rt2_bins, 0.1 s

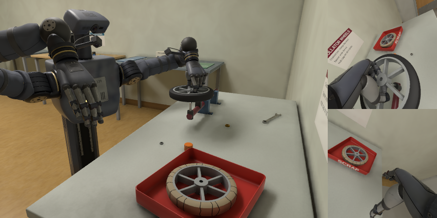R 530 -209 222, 0 0 -100, 100 0 0, 96, tips 15 -12 123, 21 106 124, 4 106 125, -13 107 122, -28 104 102. L 443 291 160, 4 -3 -100, -87 49 -5, 19, tips 17 -22 108, 18 -68 108, 6 -45 63, -10 -42 56, -22 -42 51. Base. Camera 1069 -427 434, -70 62 -35, 66 75 0

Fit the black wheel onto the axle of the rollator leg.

0 128 128 128 128 128 128 0 128 128 128 128 128 128 128 128 128 128 128 128 128 128 128 128 128 126 128 130 128 244 128 128 128 128 128 128 128 128 128 128 128 128 128 128 128 128 128 128
